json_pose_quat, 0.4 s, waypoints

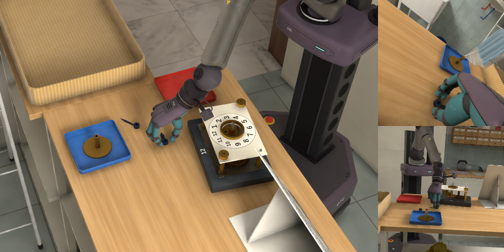R 670 -39 18, 0 0 -100, 87 -49 0, 23, tips 15 28 124, 24 64 126, 6 66 126, -10 43 57, -22 41 51. Camera 1488 802 1363, -50 -46 -74, -71 70 4
{"arm": {"position": [0.670, -0.039, 0.018], "rotation": [0.001, 0.862, 0.507, 0.001], "gripper": 0.023, "thumb": [0.015, 0.028, 0.124], "index": [0.024, 0.064, 0.126], "middle": [0.006, 0.066, 0.126], "ring": [-0.010, 0.043, 0.057], "little": [-0.022, 0.041, 0.051]}}

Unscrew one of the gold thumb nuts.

{"arm": {"position": [0.663, 0.020, 0.101], "rotation": [0.001, 0.838, 0.546, 0.001], "gripper": 0.034, "thumb": [0.015, 0.022, 0.124], "index": [0.024, 0.071, 0.126], "middle": [0.007, 0.072, 0.126], "ring": [-0.010, 0.041, 0.065], "little": [-0.021, 0.039, 0.058]}}
